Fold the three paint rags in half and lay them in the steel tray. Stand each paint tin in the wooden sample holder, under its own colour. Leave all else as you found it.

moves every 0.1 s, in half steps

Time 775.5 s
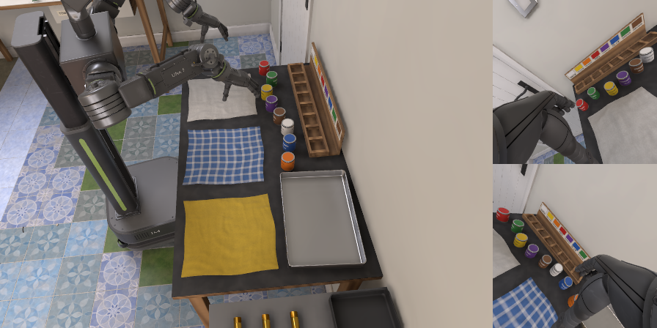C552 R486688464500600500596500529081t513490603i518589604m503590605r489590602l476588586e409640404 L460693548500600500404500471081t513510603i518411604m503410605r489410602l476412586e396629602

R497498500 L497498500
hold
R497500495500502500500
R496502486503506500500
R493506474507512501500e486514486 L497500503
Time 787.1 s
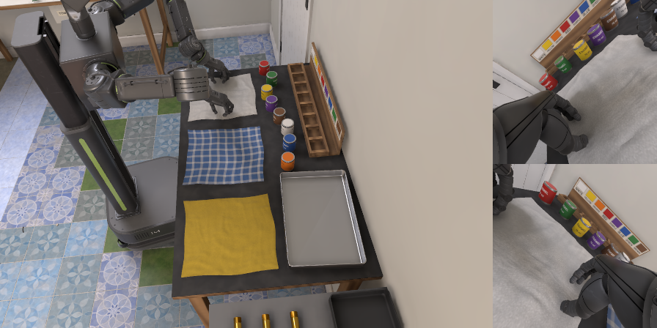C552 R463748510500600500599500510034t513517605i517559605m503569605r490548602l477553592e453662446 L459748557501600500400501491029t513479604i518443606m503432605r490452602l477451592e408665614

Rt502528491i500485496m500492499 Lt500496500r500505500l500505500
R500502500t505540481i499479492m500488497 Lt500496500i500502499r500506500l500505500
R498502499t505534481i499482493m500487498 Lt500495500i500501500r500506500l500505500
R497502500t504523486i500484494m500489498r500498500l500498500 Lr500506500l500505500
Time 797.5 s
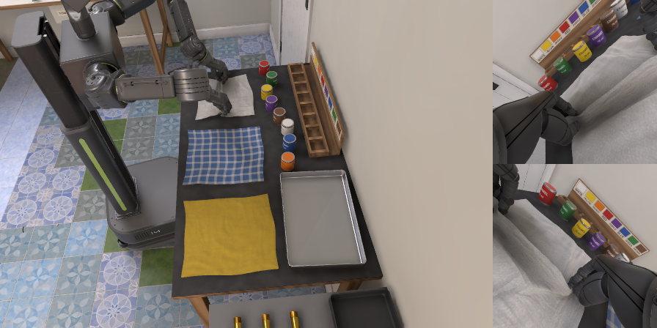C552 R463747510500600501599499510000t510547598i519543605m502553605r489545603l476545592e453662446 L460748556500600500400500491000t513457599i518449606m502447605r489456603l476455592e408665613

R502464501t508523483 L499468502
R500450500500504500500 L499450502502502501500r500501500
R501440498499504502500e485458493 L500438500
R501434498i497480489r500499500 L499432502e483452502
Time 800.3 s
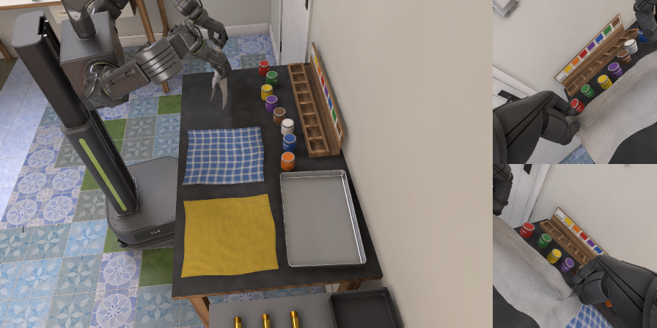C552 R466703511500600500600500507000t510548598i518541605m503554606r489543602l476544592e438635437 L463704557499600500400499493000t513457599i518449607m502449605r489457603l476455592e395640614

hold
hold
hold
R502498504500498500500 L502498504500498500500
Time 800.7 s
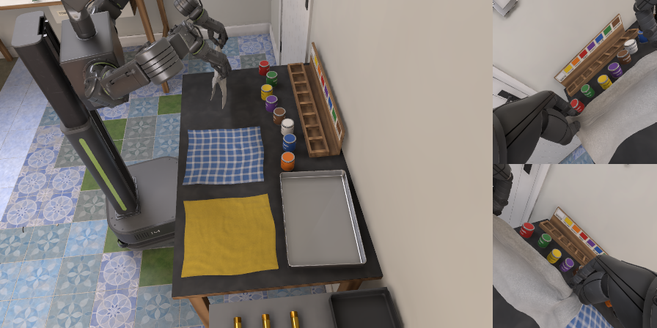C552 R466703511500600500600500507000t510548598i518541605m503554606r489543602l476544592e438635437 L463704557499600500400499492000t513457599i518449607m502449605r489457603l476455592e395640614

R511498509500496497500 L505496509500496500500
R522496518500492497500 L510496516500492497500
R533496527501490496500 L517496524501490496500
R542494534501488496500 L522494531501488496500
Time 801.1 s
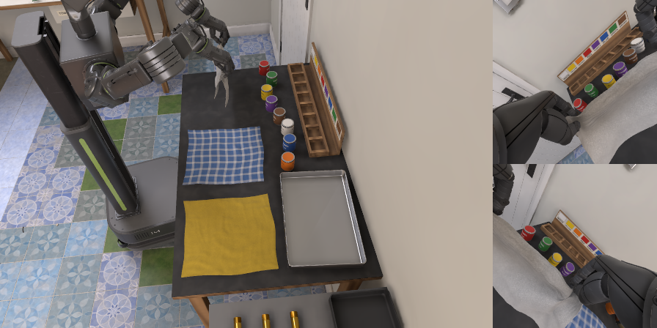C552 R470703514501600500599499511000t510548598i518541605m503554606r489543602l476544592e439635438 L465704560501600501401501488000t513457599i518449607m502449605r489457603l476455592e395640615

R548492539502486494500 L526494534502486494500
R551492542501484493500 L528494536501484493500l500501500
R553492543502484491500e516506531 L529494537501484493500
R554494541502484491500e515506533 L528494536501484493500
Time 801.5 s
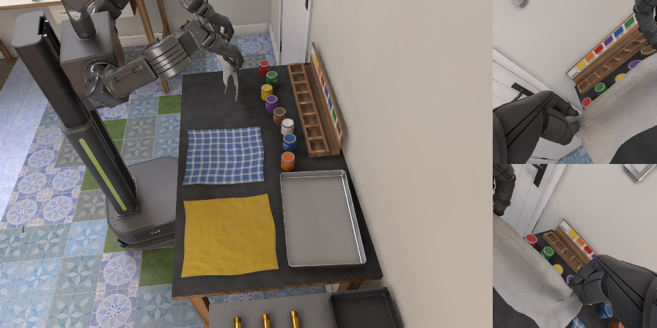C552 R479702520504600501598496519000t510548598i518541604m503554606r489543602l476544592e442637443 L470703565504600501402504480000t513457599i518449607m502449605r489457603l476455592e395641615

R551494539504486493500 L526494534502486494500
R545494537502486494500 L522494531502488494500
R537494530501488496500 L520494526501488496500
R528494523501490496500 L515494520501490496500
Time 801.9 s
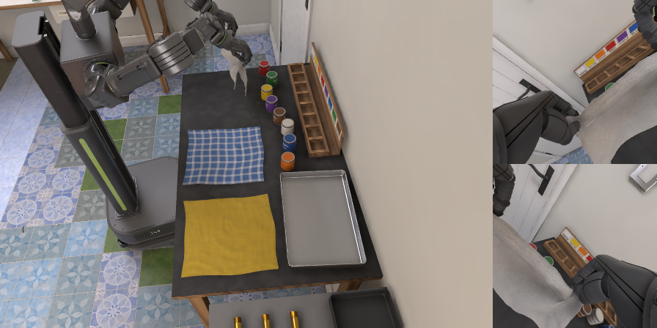C552 R486701526507600502596493527000t510548598i518541604m503554606r489543602l476544592e444638447 L474702570506600502404507473000t513457599i518449607m502449604r489457603l476456592e395642615

R520496516 L510496513
hold
R505498504501498498500 L500498503
hold
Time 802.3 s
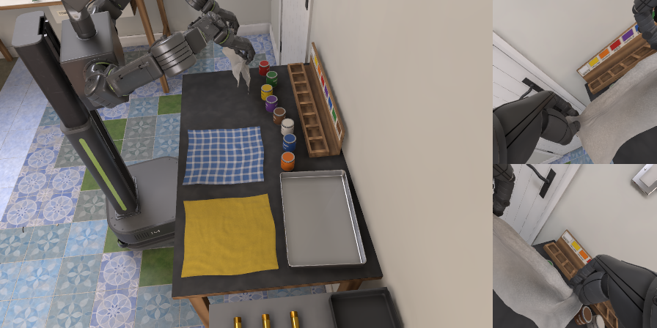C552 R489701528508600502595492529000t510548598i518541604m503554606r489543602l476544592e445639449 L475702572507600503405508471000t513457599i518449607m502449604r489457603l476456592e396642615

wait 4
R498498499
hold
hold
B500498499
B500493498
R498498496 B500485496
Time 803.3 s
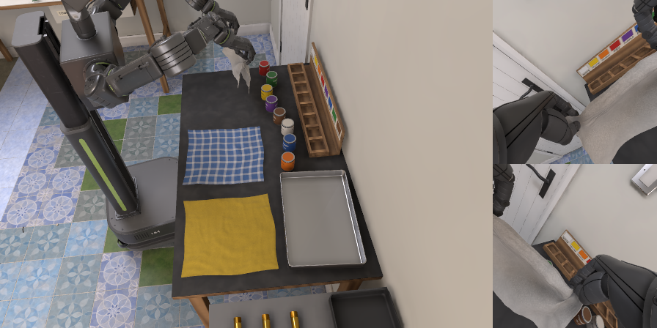C552 R489701528508600502595492529000t510548598i518541604m503554606r489543602l476544592e445639447 L475702571507600503405508471000t513457599i518449607m502449604r489457603l476456592e396642614

B500477494
B500469491
B500462489
B500456488
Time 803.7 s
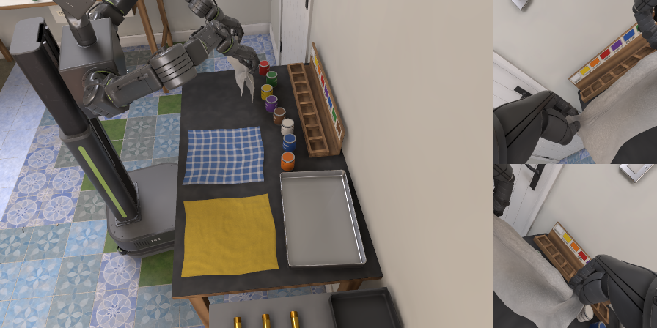C552 R493701511508600502596492526000t510548598i518541604m503554606r489543602l476544592e447639432 L481702555507600502404508474000t513457599i518449607m502449604r489457603l476456592e402642601

B500450486
B500445484
B500440483
B500436482
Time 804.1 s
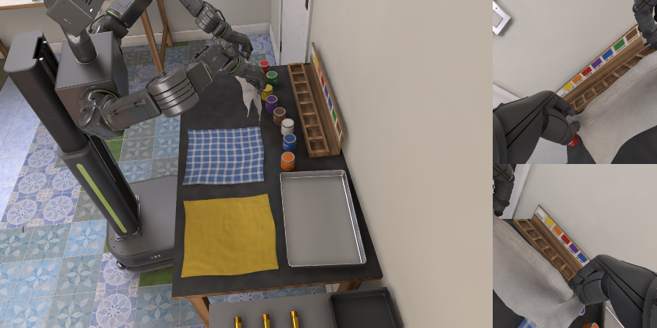C552 R499701482508600502597492522000t510548598i518541604m503554606r489543602l476544592e450639406 L489702527507600502403508478000t513457599i518449607m502449604r489457603l476456592e413642576

B500432481
B500430481
B499430481
B499430480
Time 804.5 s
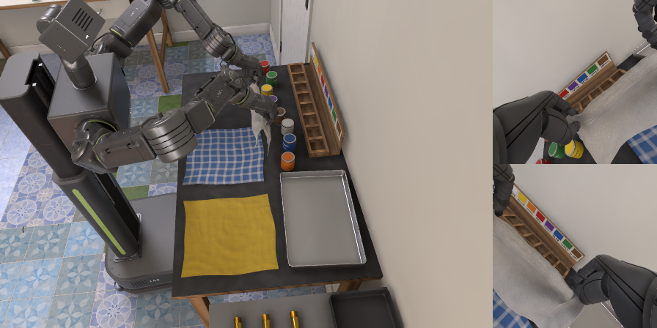C552 R506701444508600501598492516000t510548598i518541604m503554606r489543602l476544592e452639371 L498702490507600502402508484000t513457599i518449607m502449604r489457603l476456592e425642544

B499430480
B500431481
B500433481
B500437482
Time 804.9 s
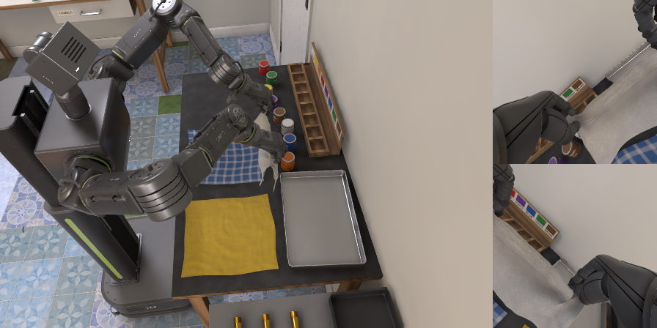C552 R509701411508600501599492511000t510548598i518541604m503554606r489543602l476544592e452639337 L504702457508600501401508489000t513457599i518449607m502449604r489457603l476456592e435642510

B500441484
B500446485
B500452486
B500458488
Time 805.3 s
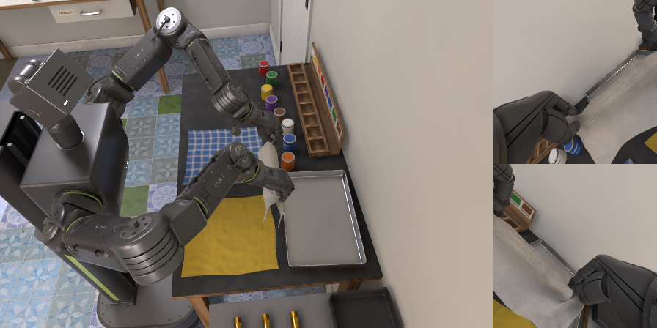C552 R511701376508600501599492506000t510548598i518541604m503554606r489543602l476544592e450639310 L508702422508600501400508494000t513457599i518449607m502449604r489457603l476456592e441642484

B500464490
B500471492
B500479494
B500487496
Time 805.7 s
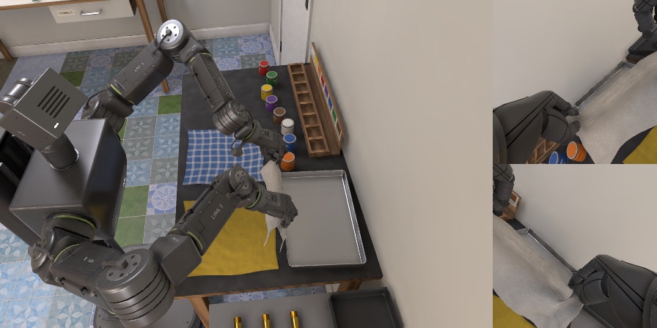C552 R512701361508600501600492503000t510548598i518541604m503554606r489543602l476544592e449639295 L510702407508600501400508497000t513457599i518449607m502449604r489457603l476456592e444642469

hold
hold
hold
hold
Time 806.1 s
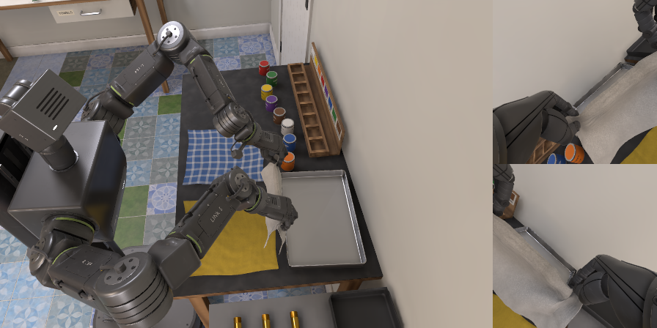C552 R512701359508600500600492503000t510548598i518541604m503554606r489543602l476544592e449639293 L510702405508600501400508497000t513457599i518449607m502449604r489457603l476456592e445642467

hold
hold
hold
hold
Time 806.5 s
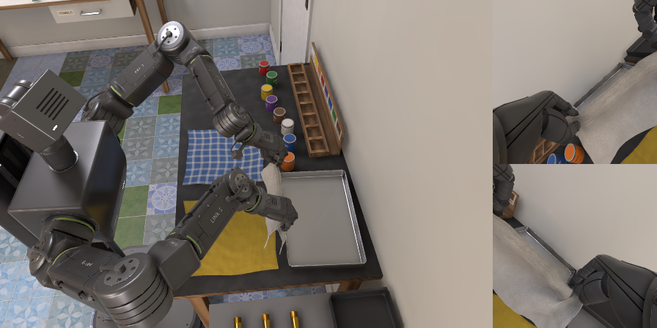C552 R512701358508600500600492503000t510548598i518541604m503554606r489543602l476544592e448639293 L510702404508600501400508497000t513457599i518449607m502449604r489457603l476456592e445642467

R497504503 L497504503
R498512506 L499510504
R498524509 L501520508
R501532511500502500500 L504528511500502497500
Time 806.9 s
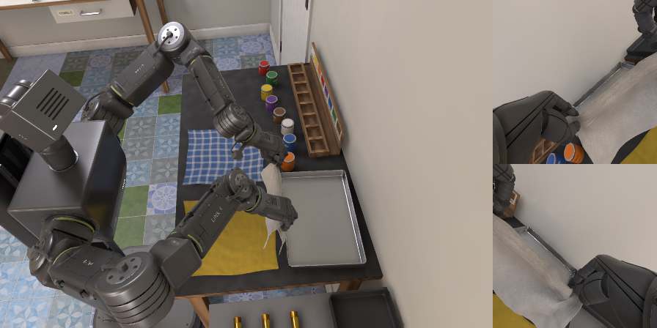C552 R512703359509600500600491503000t510548598i518541604m503554606r489543602l476544592e449640294 L510703405508600501400508497000t513457599i518449607m502449604r489457603l476456592e445643468

R503542513 L506538512
R508548512 L511544512
R514552509 L516548508
R521552506e523526519 L522550505
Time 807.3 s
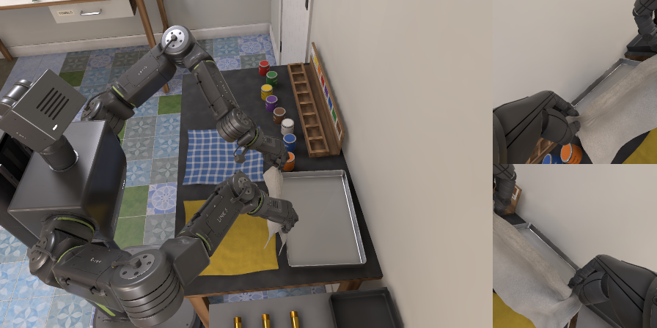C552 R513709361508600500600492502000t510548598i518541604m503554606r489543602l476544592e453643296 L512709407509600501400509498000t513457599i518449607m502449604r489457603l476456592e446647469

R527550502 L527548502
R531546500 L531546500
R537540499 L537540502e522524479
R541536500 L543536501
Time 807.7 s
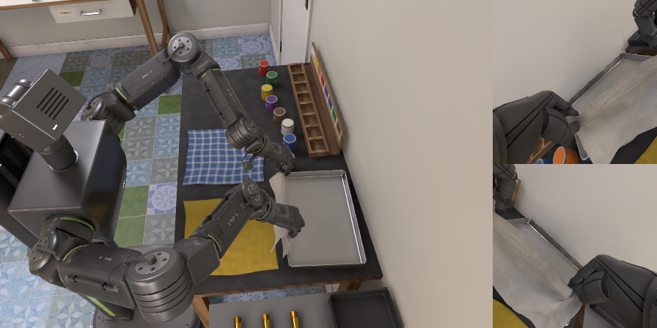C552 R518718362508600500600492502000t510548598i518541604m503554606r489543602l476544592e456648299 L517718407508600501400508498000t513457599i518449607m502449604r489457603l476456592e450651467

R546532501500500500500 L546532501499500502500
R548530501 L548528501
R548528501499500502500 L548528501499500502500
R548528501 L548528501
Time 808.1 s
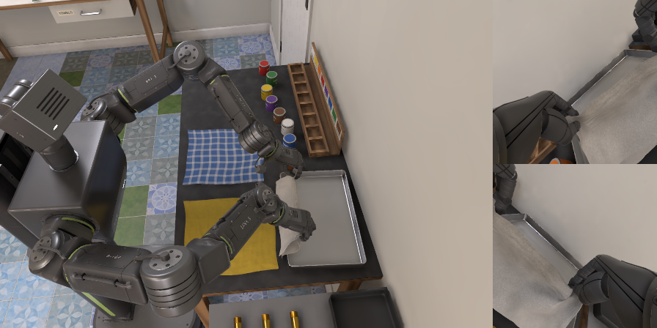C552 R526723362507600500600493502000t510548598i518541604m503554606r489543602l476544592e459653303 L525723407507600500400507498000t513457599i518449607m502449604r489457603l476456592e453655463

R547530500502500501500e519530531 L546530501500500500500
R547530500502500501500 L546532501502500501500
R547532500 L546532501e521528465
R546532501500500500500 L546532501
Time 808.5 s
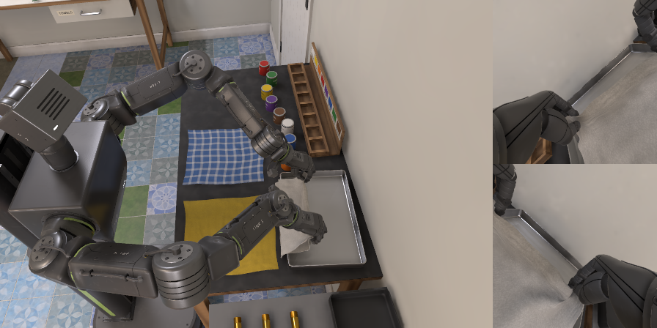C552 R533728362506600500600494502000t510548598i518541604m503554606r489543602l476544592e462657307 L532728407506600500400506498000t513457599i518449607m502449604r489457603l476456592e457660458

R546532501 L546532501500500500500
R544532500500500500500 L546532501499500502500
R546532501 L546532501
R546532501500500503500 L546532501499500502500
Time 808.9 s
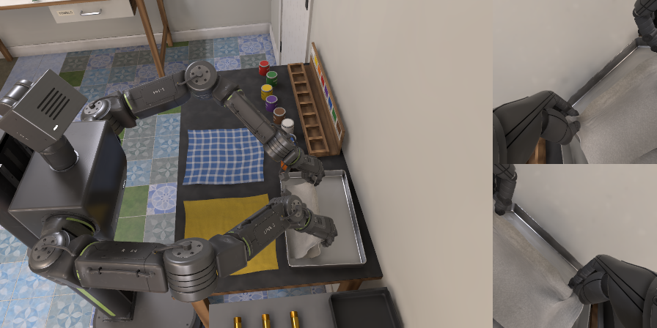C552 R542734362505600500600495502000t510548598i518541604m503554606r489543602l476544592e465664312 L541734408505600500400505498000t513457599i518449607m502449604r489457603l476456592e460666453

R546532501 L546532501
R545532498e511566537 L546532501
R544532500 L544532500500500500500
R541532500 L543530501
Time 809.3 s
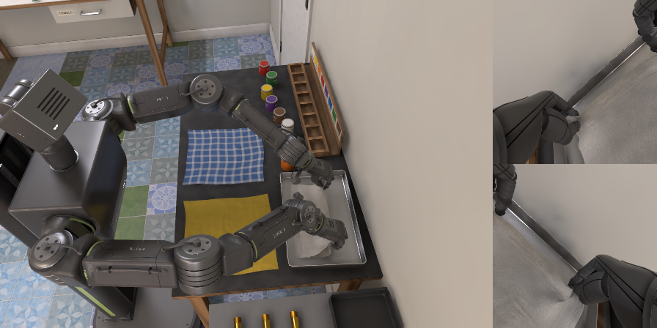C552 R549739362504600500600496502000t510548598i518540604m503554606r489543602l476544592e467673318 L548739408504600500400504498000t513457599i518449607m502449604r489457603l476456592e462673446

R537528499 L538526500
R531522500 L530522501
R521516499 L521516499
R513512497 L513512500
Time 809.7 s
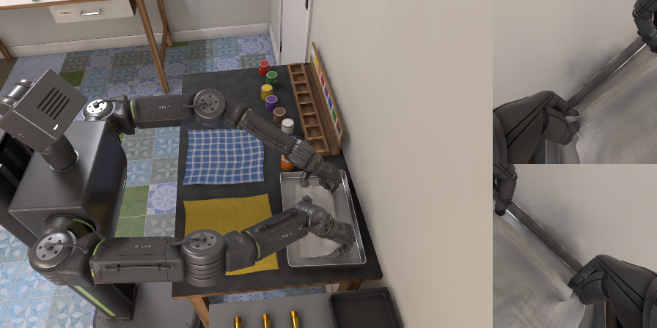C552 R556744362503600500600497502000t510548598i518540604m503555606r489543602l476544592e467681325 L555744408504600500400504498000t513457599i518449607m502449604r489457603l476456592e463680439

R506506499
L500502500500500500500
R497500500500500500500
L496500502
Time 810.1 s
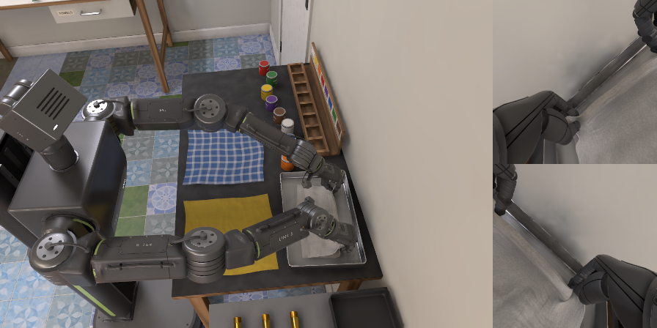C552 R557745362504600500600496502000t510548598i518540604m503555606r489543602l476544592e467683327 L556745408504600500400504498000t513457599i518449607m502449604r489457603l476456592e464682437

hold
hold
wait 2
R494496498 L494496501
hold
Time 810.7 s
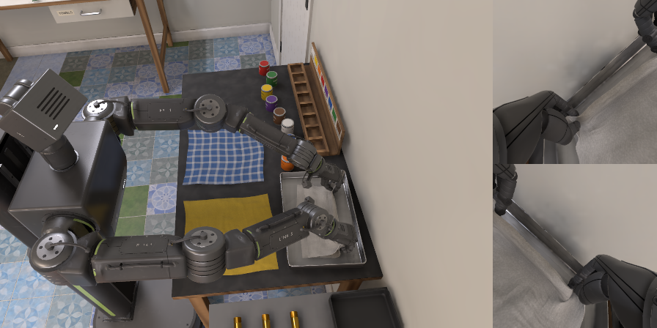C552 R557745362504600500600496502000t510548598i518540604m503555606r489543602l476544592e467683327 L556745408504600500400504498000t513457599i518449607m502449604r489457603l476456592e464682437

hold
hold
Rt508522483i497481489 Li498528486l500499500
Rt506508495i499493496m501496497r500509502l499507502 L494498501t503489494i499517494m501501499r500491501l498492502
Rt503477506i501516502m500512500r499524502l498520502 Lt500518505i500492500m501485501r499479502l499481502
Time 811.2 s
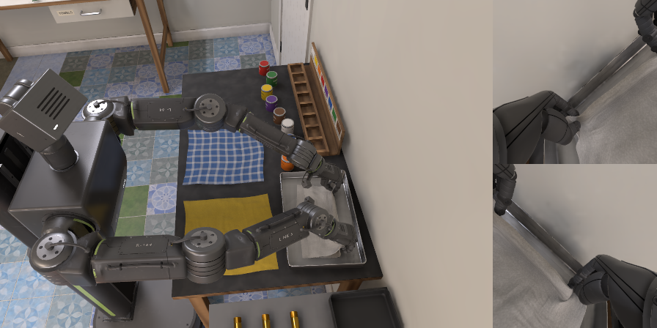C552 R557745362504600500600496502000t510548598i519541604m503556605r489548603l476548593e467682327 L556745408504600500400504498000t513457599i519449607m503448605r489453603l475451593e464682437

Rt501457507i500535502m500522500r499533500l500528500 Lt499540505i499474499m501477501r499470500l501473500
Rt501454507i499538501m500522500r501526499l501524498 Lt499545504i499472499m501478501r501477499l502474497
Rt503461501i498529499l502516496 Lt500531501i499478499m500484500l502484497
Rt502483499i499510499r501506499l502509497 Lt500512499i499492498r501491499l501491497
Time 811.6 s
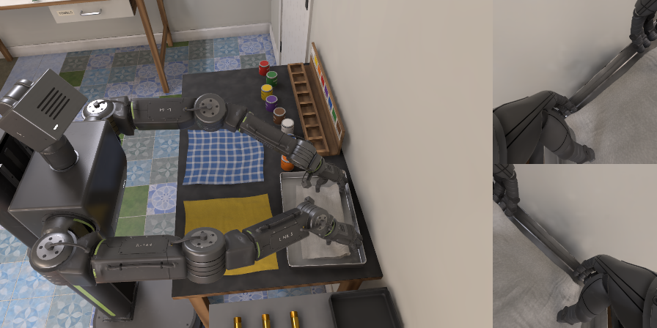C552 R557745362504600500600496502065t512501605i518579606m503578605r489577603l476576591e467682327 L556745408504600500400504498065t513500605i518422606m504424606r490426603l477423591e464682437

Rt502494499 Li499498500
Rt500501500 Ll500498499
hold
Rt500501500 Li500501500
hold
R497498500 L497498500
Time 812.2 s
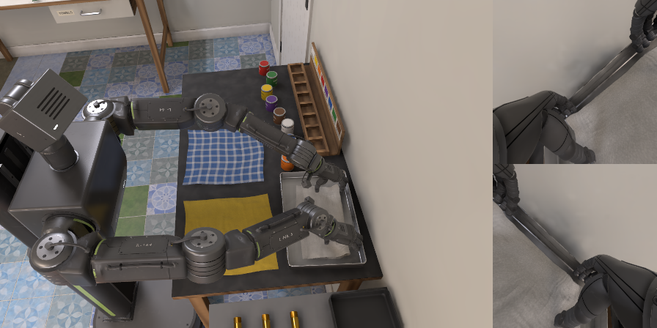C552 R557745362504600500600496502066t512500604i518579606m503579605r489579602l477580590e467682327 L556745408504600500400504498066t512500604i517422606m503421606r489421603l477420590e464682437

R497496500 L498496499
R497496500 L498496499
R498494499 L498494499
R498492499 L499492502
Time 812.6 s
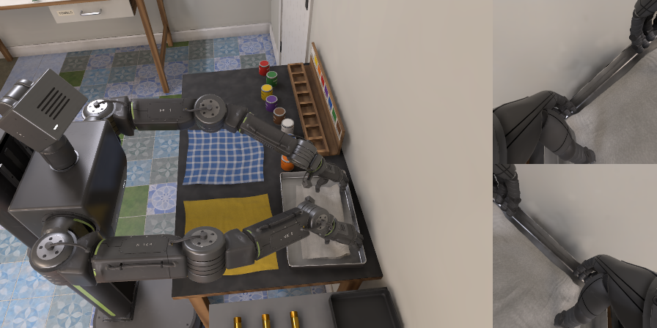C552 R557744362503600500600497502066t513500604i518579606m503579605r489579602l477580590e467683328 L556744408503600500400503498066t512500604i517422606m503421606r489421603l477420590e464682436

R498490499 L497490500
R496486499 L497488500
R496482499 L494482501
R493476499 L493476499
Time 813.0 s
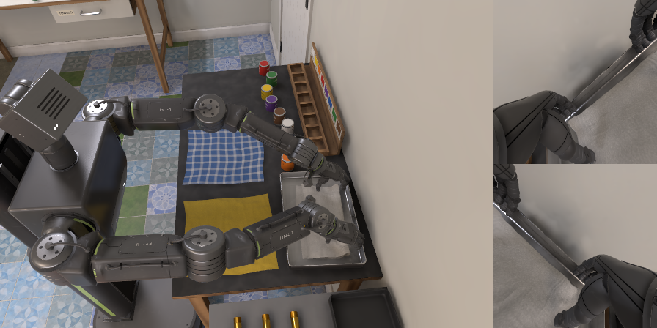C552 R558743362504600500600496502066t513500604i518579606m503579605r489579602l477580590e467682328 L557743408503600500400503498066t512500604i517422606m503421606r489421603l477420590e464681437

R490470500 L490470500
R487462500 L487462500
R483456499 L484456500
R480450499 L480450499e496460520
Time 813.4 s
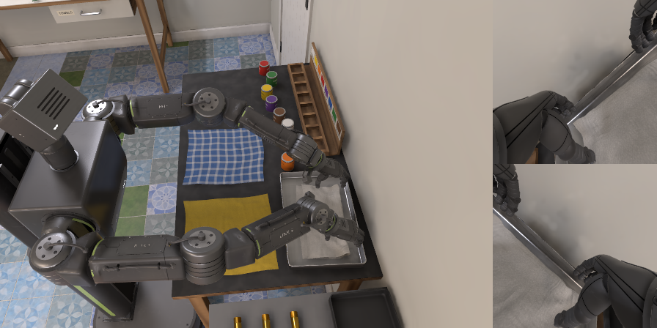C552 R557738362504600500600496502066t513500604i518579606m503579605r489579602l477580590e467678324 L556738408504600500400504498066t512500604i517422606m503421606r489421603l477420590e463677440

R474446497 L474446500e497454523
R470444499e496452471 L469446500
R464450499 L464448499
R463456498 L463456501
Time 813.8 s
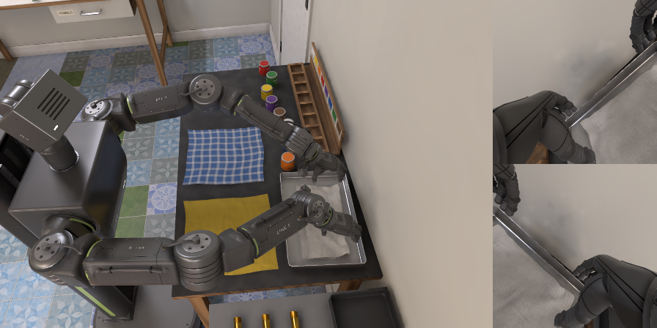C552 R553730362504600500600496502066t513500604i518579606m503579605r489579602l477580590e466670319 L552730408504600500400504498066t512500604i517422606m503421606r489421603l477420590e462669445

R466468498 L466466501
R473478498 L472476500
R481486498
hold
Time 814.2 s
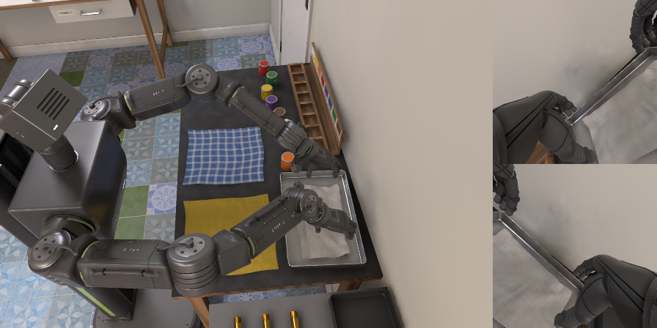C552 R548725362504600500600496502066t513500604i518579606m503579605r489579602l477580590e465665314 L547725408504600500400504498066t512500604i517422606m503421606r489421603l477420590e461664449

hold
hold
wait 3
R499500502 L498500499
hold
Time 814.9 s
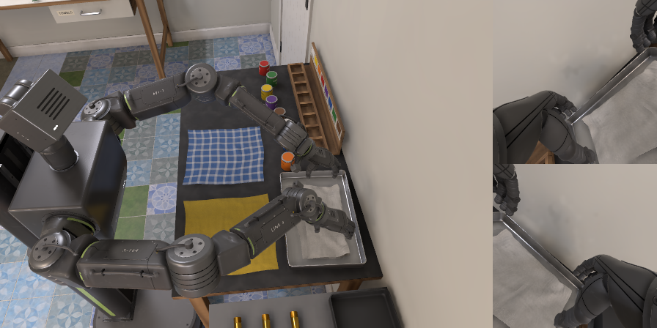C552 R548725362504600500600496502066t513500604i518579606m503579605r489579602l477580590e465665314 L547725408504600500400504498066t512500604i517422606m503421606r489421603l477420590e460664449

hold
hold
hold
R484498497 L483498499i500499500
R471498494 L468498498
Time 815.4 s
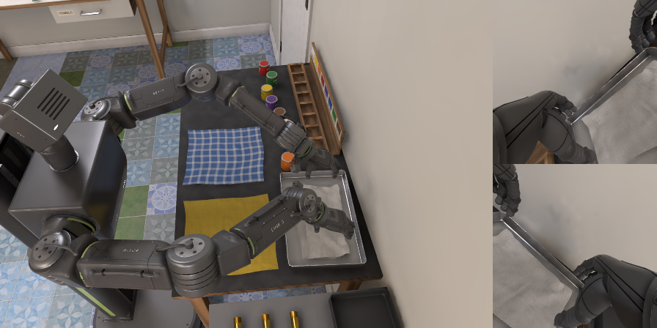C552 R547725362504600500600496502066t513500604i518579606m503579605r489579602l477580590e465665314 L546725408504600500400504498066t512500604i517421606m503421606r489421603l477420590e460664449

R449498492 L447498495500498500500
R431500490499498502500e484472456 L428498490502498501500
R412500488e479466447 L409500488e480466538
R399502485500498503500e474466440 L395502487500498503500e477464538
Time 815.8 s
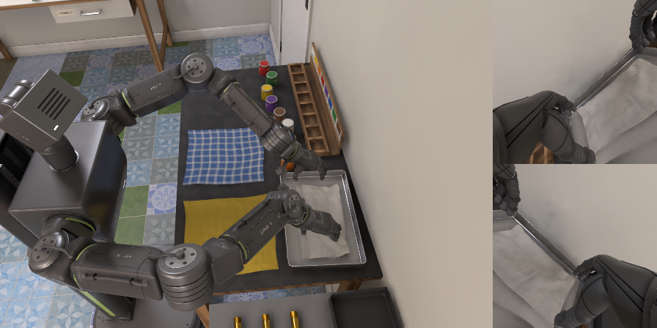C552 R537725360504600500600496503066t513500604i518579606m503579605r489579602l477580590e463660307 L535725406504600500400504497067t512500604i517421606m503421606r489421603l477420590e458660455

R390502483500498503500e471470438 L386502487500496503500e478466536
R386504482500496503500e470474439 L385504486e477472535
R386506482e470480442 L383506485500496503500e479476532
R386508482499496504500e472484446 L383508485e481480526
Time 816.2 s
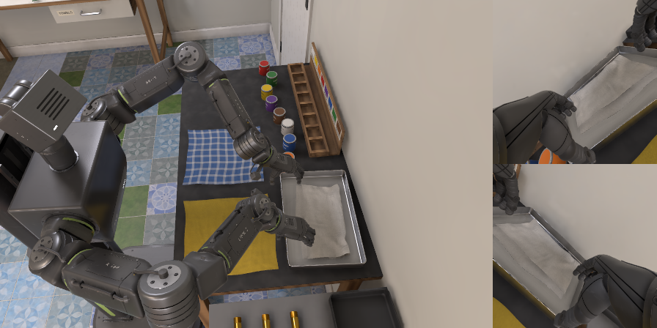C552 R519726358503600500600497505066t513500604i518579606m503579605r489579602l477580590e458655296 L517726404503600500400503495067t512500604i517421606m503421606r489421603l477420590e454654461

R387510480e472490449 L383510485499498504500e485486521
R388514479499496504500e472494452 L385514483499498504500e489490514
R390520480e474500456 L385520483499496504500e494496508
R390526480e477506458 L386524482e499500502
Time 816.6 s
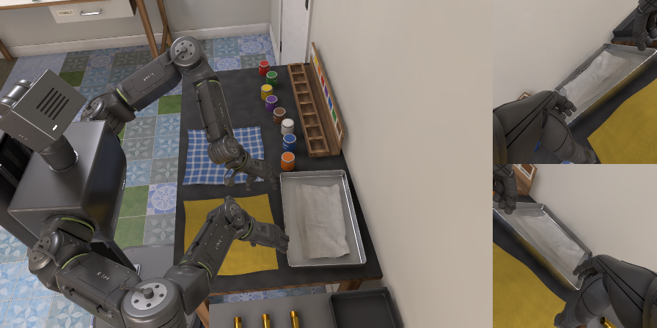C552 R501728354502600500600498506066t513500604i518579606m503579605r489579602l477580590e453654288 L498728401502600500400502493067t512500604i517421606m503421606r489421603l477420590e451652464

R391532481500498503500e481512464 L389532484e505508497
R396538482500498503500 L393538485500498503500e510514490
R406550485500498503500 L404552488e517526485
R419562488 L417562491
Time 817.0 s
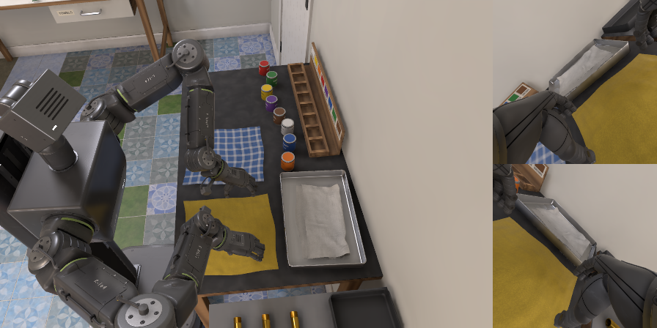C552 R485735351501600500600499507066t513500604i518579606m503579605r489579602l477580590e451656283 L482735399501600500400501492067t512500604i517421606m503421606r489421603l477420590e452654464

R439568492 L438568493
R458566497 L457566496
R474554500 L474554497
R484540500 L483540499
